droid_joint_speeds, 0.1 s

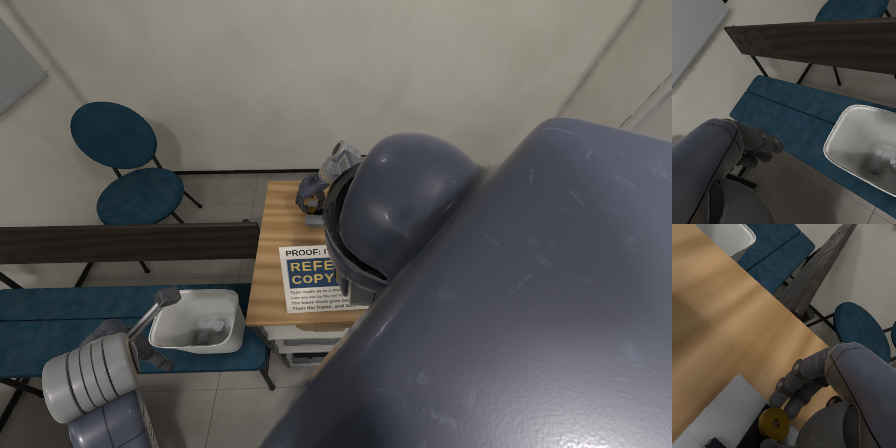R joints 64 46 -18 28 51 -76 -101, 419 -558 39, 0 0 -100, 82 57 0, 24, tips 15 28 125, 24 67 125, 6 67 125, -10 40 66, -22 39 59. L joints -34 17 -6 108 -21 -95 33, 430 3 229, 0 0 -100, -100 0 0, 96, tips 15 12 123, 21 -106 124, 4 -106 125, -13 -107 122, -28 -104 102. Torso joints 720. Base. Head -62 54. Camera 68 -68 771, 27 -52 -81, -88 -47 0

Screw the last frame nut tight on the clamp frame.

[-0.01, 0.01, 0.00, -0.03, 0.00, 0.01, -0.01, 0.77, -0.001, -0.013, -0.009, 0.000, 0.040, 0.001, 0.000, 0.038, 0.000, 0.000, 0.000, 0.000, 0.000, 0.000, 0.000, 0.00, 0.01, 0.00, -0.01, 0.00, 0.00, 0.00, 0.00, 0.000, 0.000, 0.000, 0.000, 0.000, 0.000, 0.000, 0.000, 0.000, 0.000, 0.000, 0.000, 0.000, 0.000, 0.000, 0.000, 0.000, 0.000, 0.00, 0.00, 0.00]
